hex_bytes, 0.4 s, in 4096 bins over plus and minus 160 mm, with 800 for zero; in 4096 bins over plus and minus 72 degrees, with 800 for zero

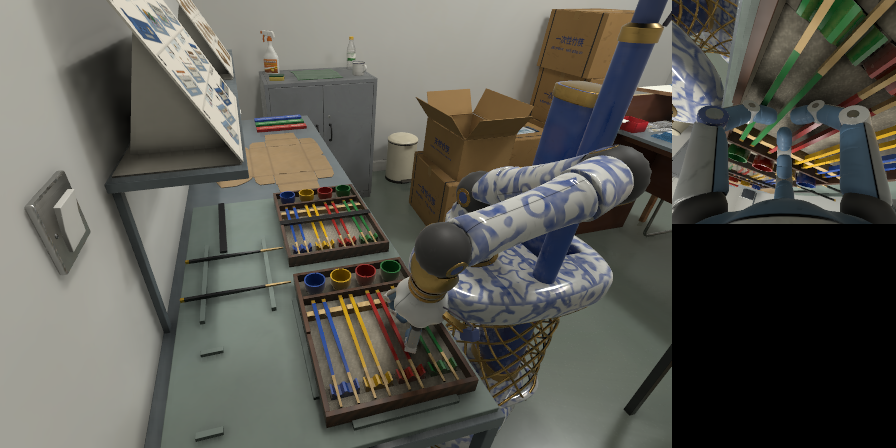R 139 536 477, -2 95 31, -96 7 -26, 18, tips 0 -17 133, 15 8 132, -14 9 132. Base. Camera 569, 0 54 84, 100 0 0

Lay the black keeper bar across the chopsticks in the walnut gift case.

7D67F5790800800800DF1800800800800800800800800800800800800
